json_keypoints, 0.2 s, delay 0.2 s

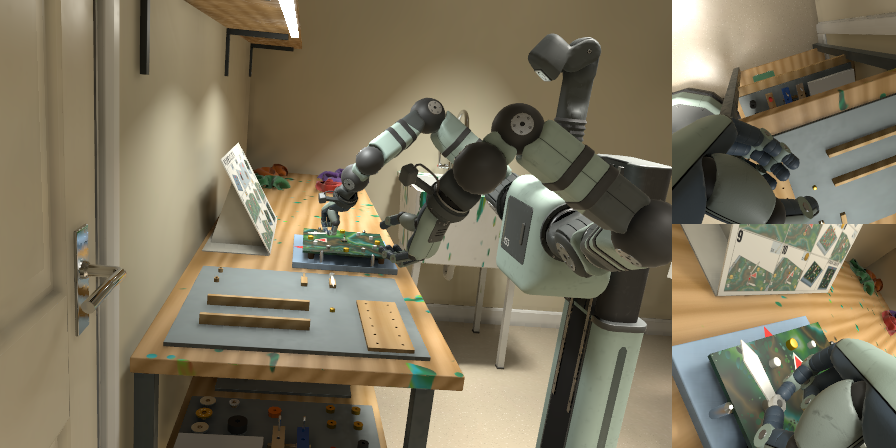R 524 -288 95, 1 1 -100, 35 -94 0, 3, tips 15 27 90, 15 47 92, 5 38 52, -8 35 47. L 473 336 268, 56 -79 -24, 14 -19 97, 25, tips 12 -21 105, 18 -58 106, 4 -58 106, -10 -58 102. Base. Camera 622 1201 500, -8 -97 -24, -99 5 9
{"right": {"points": [522.1, -288.5, 215.0, 519.7, -277.3, 95.0, 527.6, -298.3, 95.0], "thumb": [15.0, 27.4, 89.9], "index": [15.4, 47.0, 92.0], "middle": [5.2, 38.0, 52.3], "ring": [-8.1, 35.4, 47.4]}, "left": {"points": [405.1, 430.8, 296.3, 475.9, 331.5, 289.4, 469.5, 340.2, 245.8], "thumb": [12.1, -20.5, 104.6], "index": [17.9, -58.0, 105.5], "middle": [3.8, -58.0, 105.7], "ring": [-10.2, -58.4, 102.4]}, "base": [0.0, 0.0, 0.000]}

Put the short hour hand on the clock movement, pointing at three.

{"right": {"points": [494.8, -342.1, 214.3, 499.7, -332.8, 94.3, 492.5, -351.5, 94.2], "thumb": [15.6, 32.7, 87.8], "index": [16.9, 40.4, 88.7], "middle": [5.2, 37.7, 52.5], "ring": [-8.1, 35.1, 47.7]}, "left": {"points": [405.4, 430.4, 296.2, 476.1, 331.1, 289.1, 469.7, 339.8, 245.5], "thumb": [12.2, -20.3, 104.6], "index": [18.4, -57.6, 105.5], "middle": [3.8, -58.0, 105.6]}}
